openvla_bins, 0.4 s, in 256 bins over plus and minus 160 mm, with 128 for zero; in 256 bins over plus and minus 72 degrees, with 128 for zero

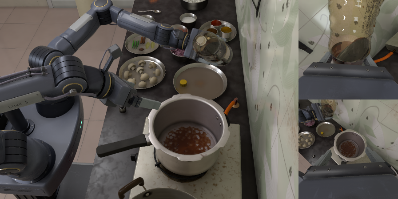R -19 -12 847, 69 17 70, 59 44 -68, 110. L 261 -179 1198, 91 34 -25, -32 94 12, 84. Camera 1062, -7 -66 -75

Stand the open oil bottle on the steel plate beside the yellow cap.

128 128 128 128 128 128 255 125 120 163 105 118 138 190
